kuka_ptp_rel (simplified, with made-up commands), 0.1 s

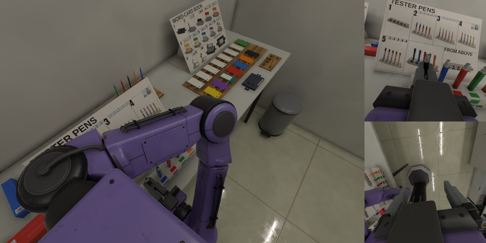R joints 170 40 42 113 -2 -107 80, 380 -188 416, 0 0 -100, 0 -100 0, 94. L joints 91 -21 31 117 -7 -138 -92, 185 231 90, 7 100 0, 100 -7 0, 11. Torso joints 767. Base. Head 36 54. Camera 109 43 673, 48 35 -81, 59 -81 0

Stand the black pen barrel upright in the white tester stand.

R: PTP_REL {A1 0.04, A2 0.08, A3 -0.04, A4 0.03, A5 -0.02, A6 -0.02, A7 -0.01}
L: PTP_REL {A1 -0.28, A2 0.20, A3 0.05, A4 -0.14, A5 0.21, A6 -0.50, A7 0.50}
L: GRIP(0.0)
